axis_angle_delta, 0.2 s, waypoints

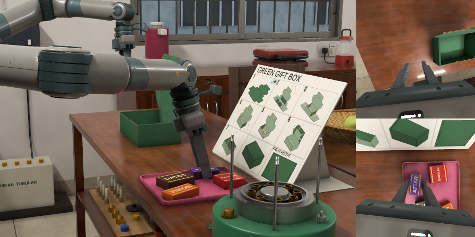R 666 -450 23, 26 -4 -97, -15 -99 0, 45. L 635 265 162, 0 -18 -98, 2 -98 18, 44. Camera 175 -1673 439, 32 93 -21, 95 -32 0

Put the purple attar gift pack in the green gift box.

right position: 0.0 0.0 0.0; gripper: 3.0
left position: 0.0 0.0 0.0
